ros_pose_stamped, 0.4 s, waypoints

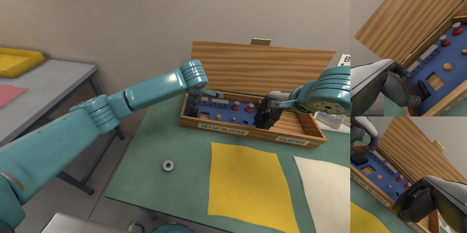R 513 -215 143, 0 0 -100, 100 0 0, 44, tips 14 17 124, 21 75 125, 3 76 125. L 593 24 90, 1 1 -100, -100 1 -1, 57, tips 15 -11 124, 21 -83 126, 4 -83 126. Base. Head 12 48. Camera 149 16 493, 66 14 -74, 21 -98 0
right_pose: {position: {x: 0.5134, y: -0.2154, z: 0.1432}, orientation: {x: -0.708, y: -0.706, z: -0.002, w: 0.001}}
right_gripper: {position: 0.0441}
right_thumb: {thumb_x: 0.0144, thumb_y: 0.0166, thumb_z: 0.1243}
right_index: {index_x: 0.0207, index_y: 0.0755, index_z: 0.1253}
right_middle: {middle_x: 0.0033, middle_y: 0.0759, middle_z: 0.1251}
left_pose: {position: {x: 0.5932, y: 0.0238, z: 0.0904}, orientation: {x: -0.702, y: 0.712, z: 0.003, w: 0.007}}
left_gripper: {position: 0.0572}
left_thumb: {thumb_x: 0.0150, thumb_y: -0.0107, thumb_z: 0.1244}
left_index: {index_x: 0.0212, index_y: -0.0829, index_z: 0.1258}
left_middle: {middle_x: 0.0038, middle_y: -0.0829, middle_z: 0.1256}
base: {forward: 0.0000, left: 0.0000, turn_left: 0.000}
head: {pan: 0.211, tilt: 0.836}

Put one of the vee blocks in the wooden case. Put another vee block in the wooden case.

right_pose: {position: {x: 0.5304, y: -0.1766, z: 0.1452}, orientation: {x: -0.708, y: -0.706, z: -0.002, w: 0.000}}
right_gripper: {position: 0.0289}
right_thumb: {thumb_x: 0.0159, thumb_y: 0.0426, thumb_z: 0.1183}
right_index: {index_x: 0.0211, index_y: 0.0589, index_z: 0.1213}
right_middle: {middle_x: 0.0037, middle_y: 0.0661, middle_z: 0.1222}
left_pose: {position: {x: 0.6038, y: 0.0530, z: 0.1182}, orientation: {x: -0.702, y: 0.712, z: 0.002, w: 0.007}}
left_gripper: {position: 0.0721}
left_thumb: {thumb_x: 0.0150, thumb_y: -0.0031, thumb_z: 0.1244}
left_index: {index_x: 0.0212, index_y: -0.0904, index_z: 0.1258}
left_middle: {middle_x: 0.0038, middle_y: -0.0905, middle_z: 0.1256}
